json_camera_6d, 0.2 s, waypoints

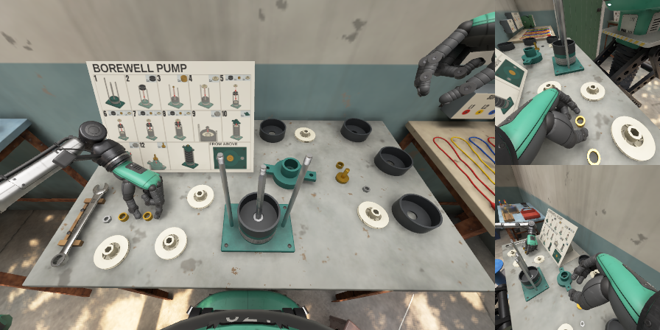R 294 -115 295, -45 77 46, -57 -64 51, 16, tips 15 31 124, 24 62 125, 7 62 125, -10 40 66, -21 39 59. L -255 125 486, 0 95 30, -100 0 0, 19, tips 15 -23 125, 15 -70 125, 6 -44 74, -10 -40 66, -21 -39 59. Base. Head 0 45. Camera 471, 0 -63 -78
{"right": {"position": [0.294, -0.115, 0.295], "rotation": [-0.686, 0.036, -0.727, -0.574, -0.642, 0.509], "gripper": 0.016, "thumb": [0.015, 0.031, 0.124], "index": [0.024, 0.062, 0.125], "middle": [0.007, 0.062, 0.125], "ring": [-0.010, 0.040, 0.066], "little": [-0.021, 0.039, 0.059]}, "left": {"position": [-0.255, 0.125, 0.486], "rotation": [-0.004, 0.302, -0.953, -1.000, -0.003, 0.003], "gripper": 0.019, "thumb": [0.015, -0.023, 0.125], "index": [0.015, -0.070, 0.125], "middle": [0.006, -0.044, 0.074], "ring": [-0.010, -0.040, 0.066], "little": [-0.021, -0.039, 0.059]}, "base": [0.000, 0.000, 0.000], "head": [0.002, 0.786]}

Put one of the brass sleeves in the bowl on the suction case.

{"right": {"position": [0.293, -0.115, 0.296], "rotation": [-0.686, 0.036, -0.727, -0.574, -0.642, 0.509], "gripper": 0.015, "thumb": [0.015, 0.031, 0.124], "index": [0.024, 0.062, 0.125], "middle": [0.007, 0.062, 0.125], "ring": [-0.010, 0.040, 0.066], "little": [-0.021, 0.039, 0.059]}, "left": {"position": [-0.256, 0.125, 0.487], "rotation": [-0.004, 0.302, -0.953, -1.000, -0.001, 0.004], "gripper": 0.011, "thumb": [0.015, -0.029, 0.125], "index": [0.015, -0.065, 0.126], "middle": [0.006, -0.044, 0.074], "ring": [-0.010, -0.041, 0.066], "little": [-0.021, -0.039, 0.059]}, "base": [0.000, 0.000, 0.000], "head": [0.001, 0.784]}
